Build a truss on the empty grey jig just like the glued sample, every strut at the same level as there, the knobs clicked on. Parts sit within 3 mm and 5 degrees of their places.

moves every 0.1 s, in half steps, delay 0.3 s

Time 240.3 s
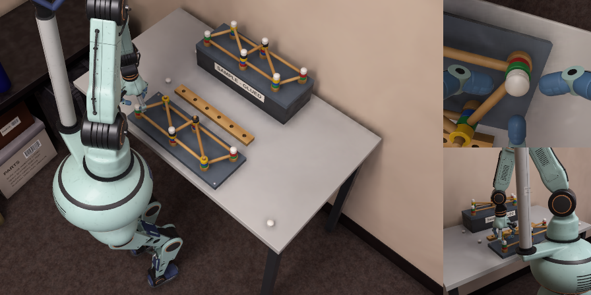C556 R418871547503600495448506585046t500468633i527515632m474515632e421728518

R551504590504530499500
R553510593504530499500
R550524592504530499500
R548536586504528499500
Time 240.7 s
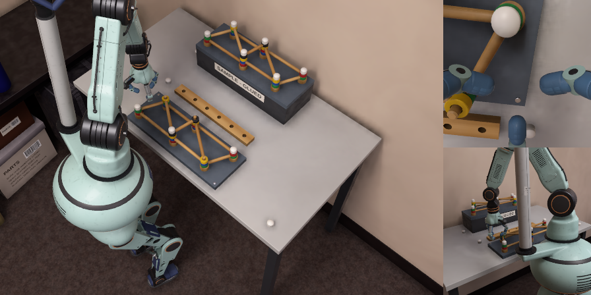C556 R426870562501600496463504593046t500469632i527515633m473516633e425731523

R540546572504524499500
R532554559504518499500
R522550539503512500500
R513540523502508499500
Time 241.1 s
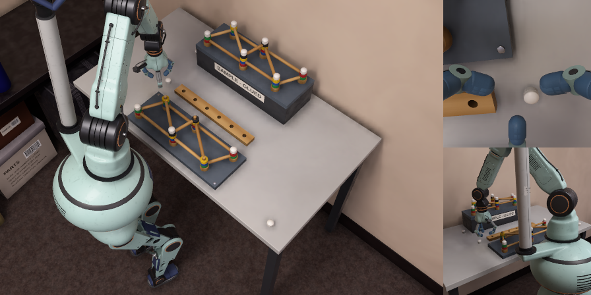C556 R436875582500600498484502599046t500469632i527515633m473516633e430741534

R506526511
R500514503
R500506500
hold
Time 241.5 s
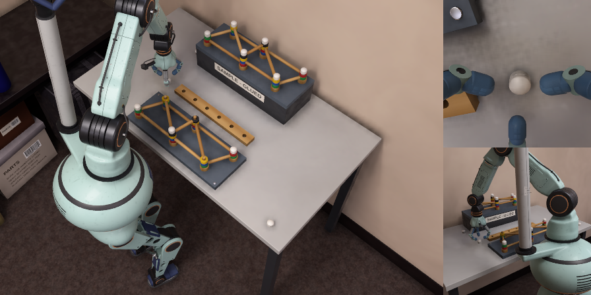C556 R441886592499600499495501600046t500469632i527515633m473516633e434752543

hold
hold
R499514498501500502500t500510500i490494500m510494500
R499526498
R500526500t500511501i489494500m511494500
